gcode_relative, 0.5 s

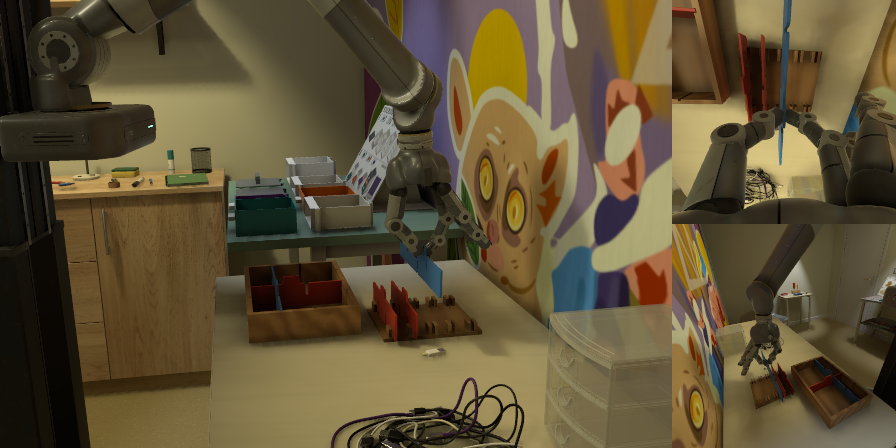R 692 -78 155, 8 2 -100, 98 17 8, 0, tips 0 -11 175, 30 100 175, 0 9 177, -30 105 172. Camera 562 -1250 482, -2 97 -24, 100 2 -2

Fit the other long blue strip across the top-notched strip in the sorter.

G91 G1 X-124.6 Y33.4 Z-0.4 A1.6 B-0.7 C0.0 S0.0
